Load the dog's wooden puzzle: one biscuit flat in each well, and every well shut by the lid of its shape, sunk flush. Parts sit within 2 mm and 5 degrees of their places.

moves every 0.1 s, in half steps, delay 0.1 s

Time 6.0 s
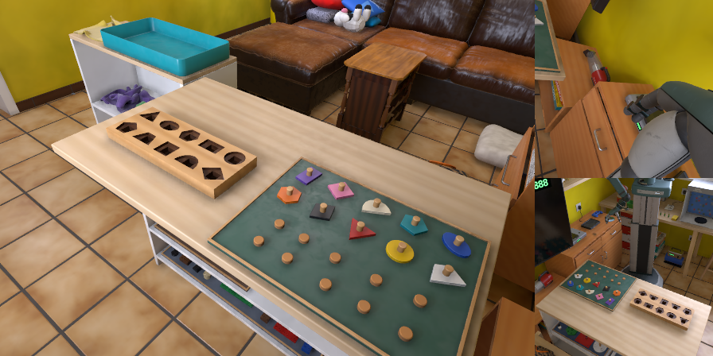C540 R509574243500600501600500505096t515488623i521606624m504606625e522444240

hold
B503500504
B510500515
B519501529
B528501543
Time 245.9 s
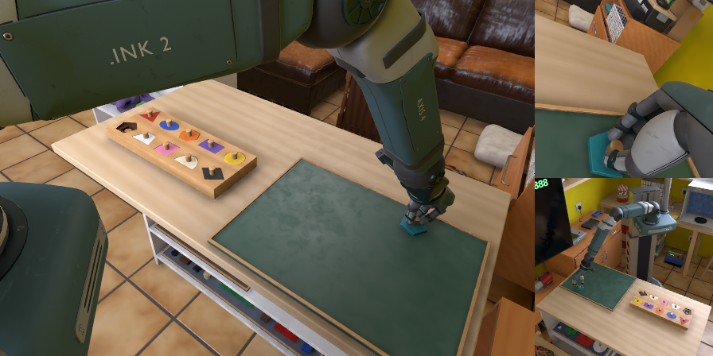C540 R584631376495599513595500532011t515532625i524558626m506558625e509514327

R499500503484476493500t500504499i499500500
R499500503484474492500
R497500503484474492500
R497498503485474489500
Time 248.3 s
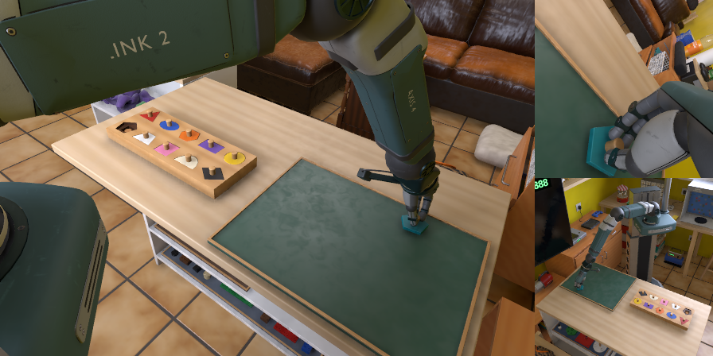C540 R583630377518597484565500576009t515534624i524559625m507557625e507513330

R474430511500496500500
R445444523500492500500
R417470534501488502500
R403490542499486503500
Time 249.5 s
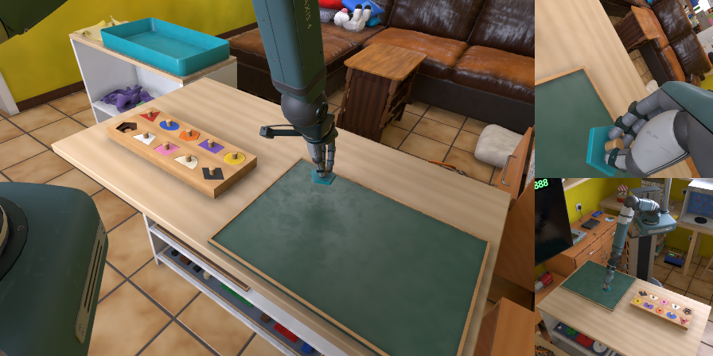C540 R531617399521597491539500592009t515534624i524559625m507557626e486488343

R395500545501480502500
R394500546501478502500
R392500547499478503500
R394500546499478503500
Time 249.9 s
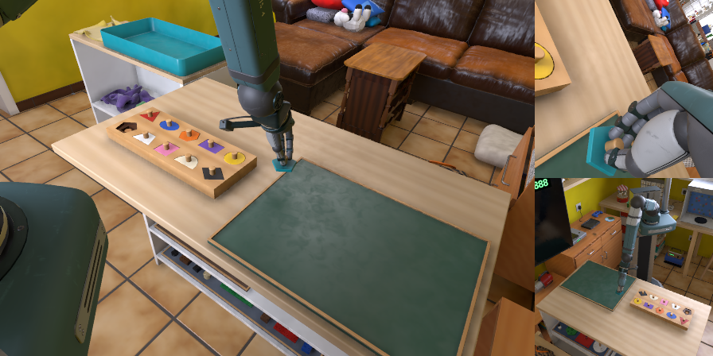C540 R508617409522597495524500597009t515534624i524559625m507557626e475486349

R394500546501478502500
R394500546501478502500
R394500546501478502500
R393500544501478502500
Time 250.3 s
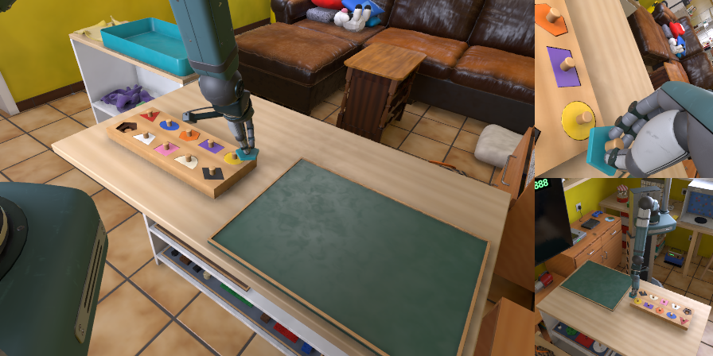C540 R486617419522598498508500600009t515534624i524559625m507557626e464485354

R393500544501480502500
R393500544501480502500
R393500544501480502500
R394500546501480502500
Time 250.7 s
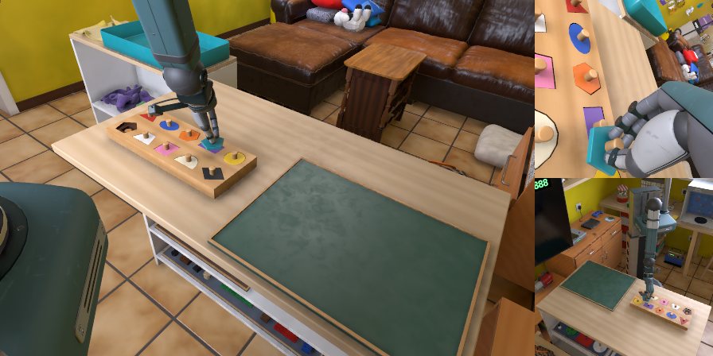C540 R464617428521598502493500600009t515534624i524559625m507557626e452486359

R393500544500480500500
R393500544500480500500
R393500544501480502500
R393498544501482502500
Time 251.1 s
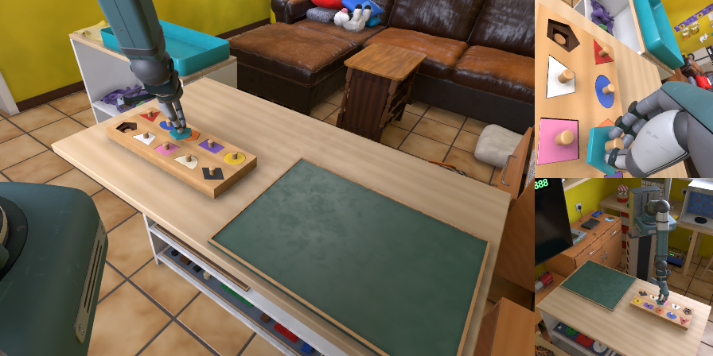C540 R442617438520598504478500597009t515534624i524559625m507557626e441489362

R393498544501482502500
R394500542501482502500
R396500541501484502500
R400504541501486502500
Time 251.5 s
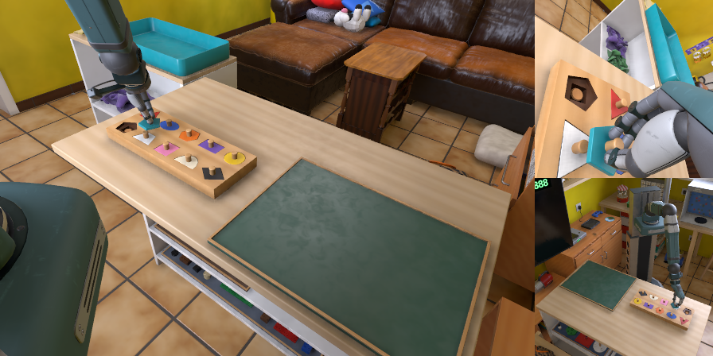C540 R420617448519598507465500594009t515534624i524559625m507557626e430494364

R409508537501486502500
R435512525500490500500
R460512514
R481510506501498502500
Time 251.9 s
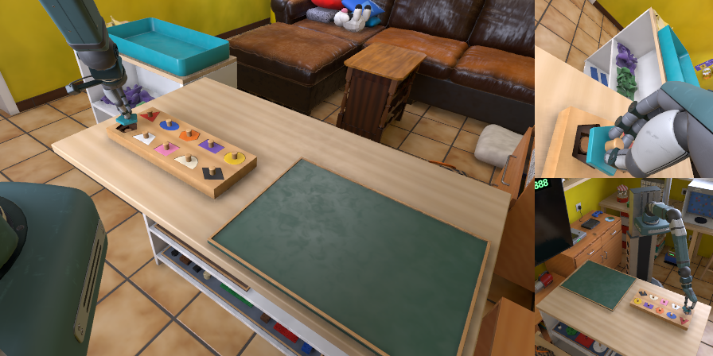C540 R403619455518598508457501590009t515534624i524559625m507557626e421502366

R494508500
hold
R500502500
R500500500
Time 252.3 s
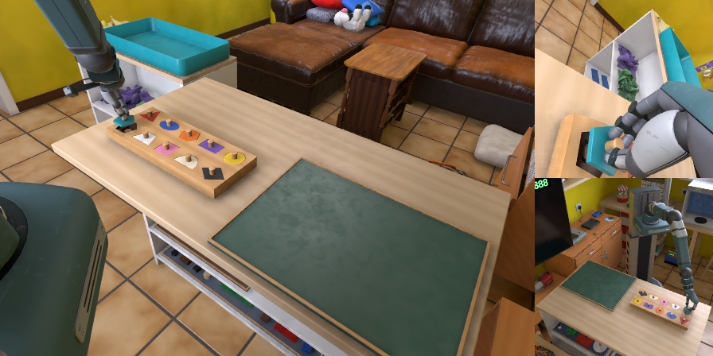C540 R402620455518598508457500590009t515534624i524559625m507557626e420504366

hold
R500500500
R501510502501502502500
R503520501499504503500
R503520501
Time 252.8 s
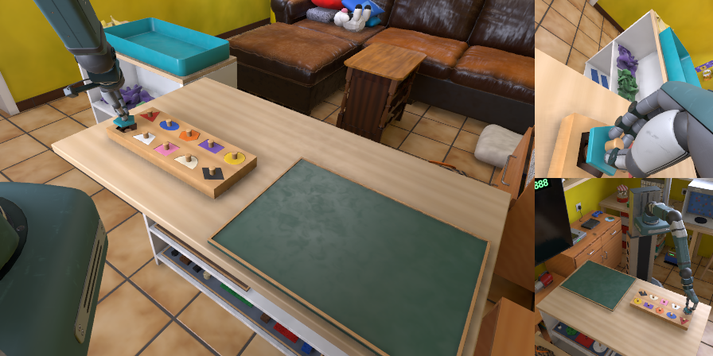C540 R402621455517598509457500590009t515534624i524559625m507557626e420505367

R500514500
R500510500
R500512500
R500514500
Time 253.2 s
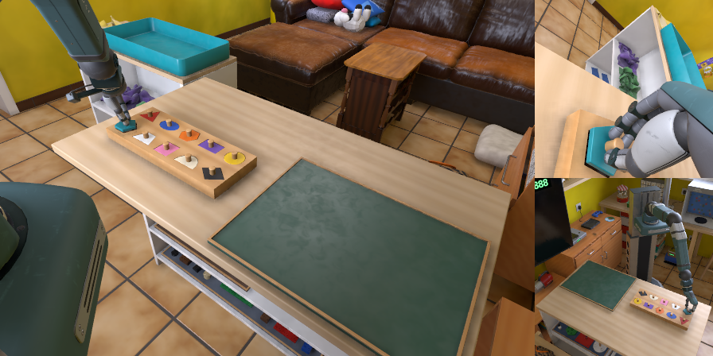C540 R402625455517598508458500591009t515534624i524559625m507557626e420508367

R500514500
hold
R500502500
hold
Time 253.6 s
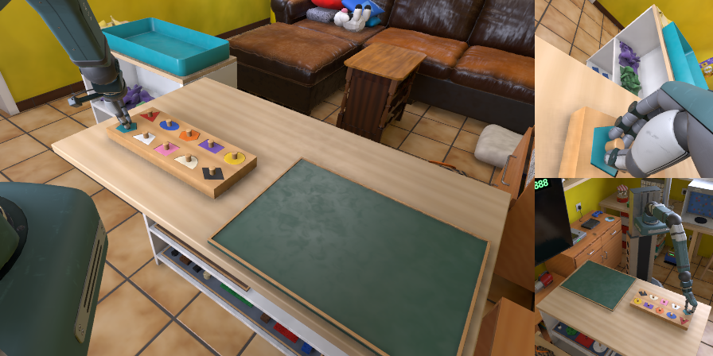C540 R402627456517598508458500591009t515534625i524558625m507557625e420510368

hold
Rt500503499i500499500m500499500
Rt501500500i500501500m500499500
Rt500498500i500502500m500502500
Rt500496500i500504500m500504500
Rt500493500i500507500m500509500
Rt500495500i500509501m500508500
Rt500498500i500508501m500505500
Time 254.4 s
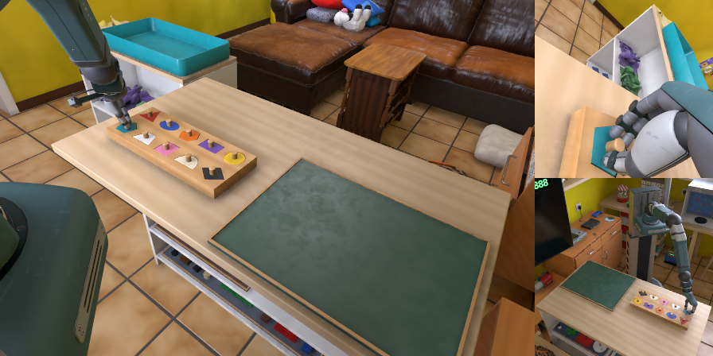C540 R402627455517598508458500591017t515530625i524562625m507561626e420510368

hold
R500490500i500504500
R500472500
R506448500i500498500
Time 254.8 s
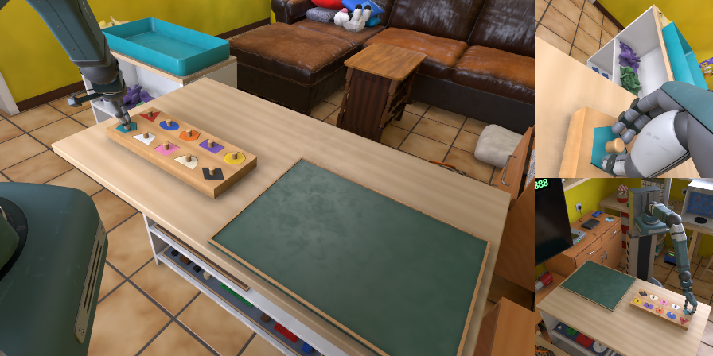C540 R402626455517598508458500591025t515527625i524569626m507566626e420509368

R515428494498504501500i500496500
R531418487497510503500t500488500i500509500m500512500
R553420476499518507500t500483500i500515500m500517500
R571428468497524508500
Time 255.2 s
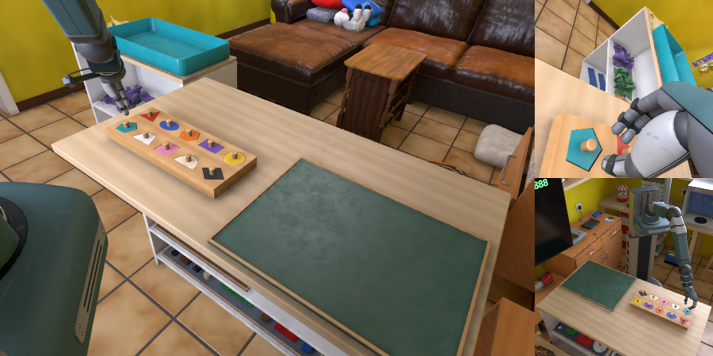C540 R404614455516598507460500592025t515527625i524567626m507567626e422497364

R584438463496528510500
R592450460496530510500
R595460458496532510500
R595468458496532512500
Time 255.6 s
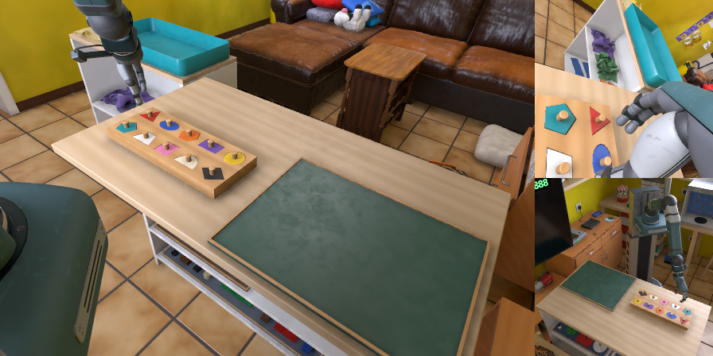C540 R419600447510599503478499597056t515511625i524582626m507583626e430481358

R592474460498532512500
R576482469499526509500
R554490478498518505500
R531494487499510503500
